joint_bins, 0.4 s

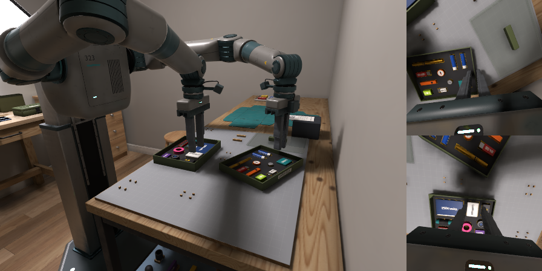R joints 103 13 -110 112 -85 70 -81, 490 15 889, 0 0 -100, -5 -100 0, 43. L joints 95 21 -106 67 -80 78 22, 743 149 879, 0 0 -100, 40 92 0, 16. Torso joints 664. Base. Camera 838 -605 1180, -43 84 -34, 89 45 -4

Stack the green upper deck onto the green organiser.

124 138 126 89 137 133 109 21 128 128 128 128 128 128 128 31 129 128 128 128
